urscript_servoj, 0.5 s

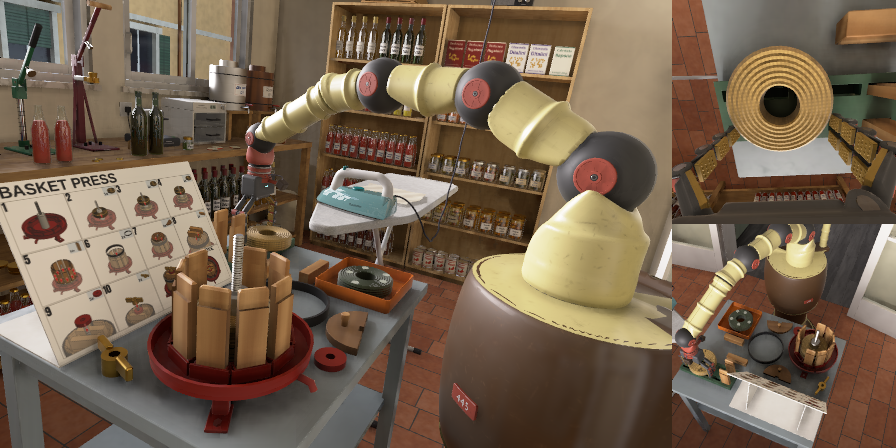R joints 62 64 15 39 0 61 -16, 411 -725 41, 0 0 -100, 73 68 0, 132. Torso joints 255. Base. Camera 644 467 460, -36 -89 -29, -93 34 11
servoj([1.0886, 1.1199, 0.2633, 0.6830, 0.0019, 1.0709, -0.2722])
rq_move(0)
set_torso([0.255])
set_base([0.000, 0.000, 0.0000])

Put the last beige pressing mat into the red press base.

rq_move(77)
